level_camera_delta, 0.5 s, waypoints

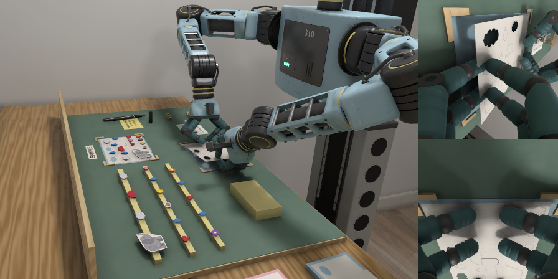R 14 437 1038, 10 97 -24, 93 0 38, 20, tips 19 -18 109, 19 18 109, -19 18 109, -19 -18 109. L 63 412 918, -28 63 73, -23 -78 58, 0, tips 19 4 130, 19 -10 130, -19 -9 130, -19 5 130. Base. Camera 451, 2 37 93, 100 -5 0

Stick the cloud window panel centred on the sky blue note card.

R500502500500500500501t500501500i500500500m500500500r500500500 L500500500500500500511t500509500i500492501m500492500r500508500 B500500500
